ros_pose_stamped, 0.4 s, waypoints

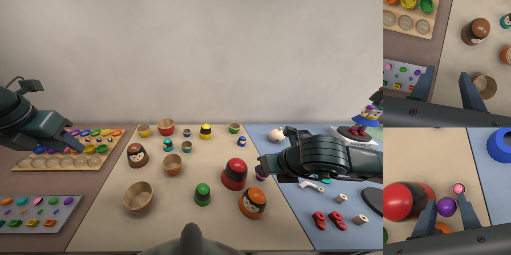R 381 -246 893, 48 0 -88, -1 -100 0, 34. L 356 319 1020, 33 0 -94, 1 -100 0, 41. Base. Head 0 36. Camera 117 0 1259, 81 0 -59, 0 -100 0
right_pose: {position: {x: 0.3808, y: -0.2455, z: 0.8928}, orientation: {x: -0.969, y: 0.004, z: -0.247, w: 0.001}}
right_gripper: {position: 0.0343}
left_pose: {position: {x: 0.3561, y: 0.3192, z: 1.0204}, orientation: {x: -0.986, y: -0.004, z: -0.169, w: 0.000}}
left_gripper: {position: 0.0410}
base: {forward: 0.0000, left: 0.0000, turn_left: 0.000}
head: {pan: 0.000, tilt: 0.628}

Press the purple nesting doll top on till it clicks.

right_pose: {position: {x: 0.3948, y: -0.2575, z: 0.8900}, orientation: {x: -0.969, y: 0.003, z: -0.246, w: 0.000}}
right_gripper: {position: 0.0243}
left_pose: {position: {x: 0.3561, y: 0.3193, z: 1.0203}, orientation: {x: -0.986, y: -0.004, z: -0.169, w: 0.000}}
base: {forward: 0.0002, left: 0.0000, turn_left: 0.000}
